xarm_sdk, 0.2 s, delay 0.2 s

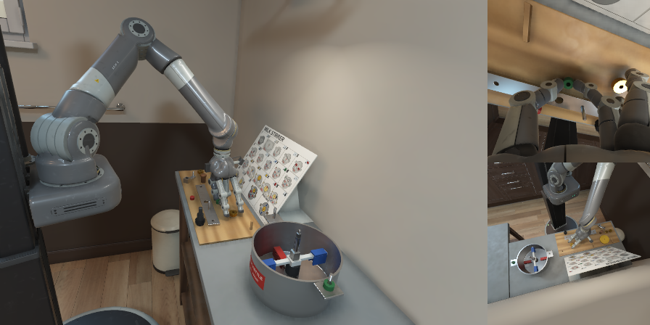R 512 -41 32, 0 0 -100, -4 -100 0, 16, tips 0 -22 176, 30 107 170, 0 18 178, -30 106 171. Camera 24 -788 525, 58 73 -36, 80 -59 9
arm.set_servo_cartesian([512.4, -41.3, 31.6, -179.8, -0.1, -2.1])
arm.set_gripper_position(90)
arm.move_thumb(0.0, -21.5, 175.8)
arm.move_index(30.3, 106.6, 170.4)
arm.move_middle(0.0, 17.9, 178.1)
arm.move_ring(-30.3, 106.2, 170.7)

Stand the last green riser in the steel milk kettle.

arm.set_servo_cartesian([512.1, -46.5, 69.2, -179.9, 0.0, -1.6])
arm.set_gripper_position(6)
arm.move_thumb(0.0, -13.8, 173.2)
arm.move_index(30.3, 98.6, 174.4)
arm.move_middle(0.0, 5.6, 174.0)
arm.move_ring(-30.3, 100.0, 174.5)
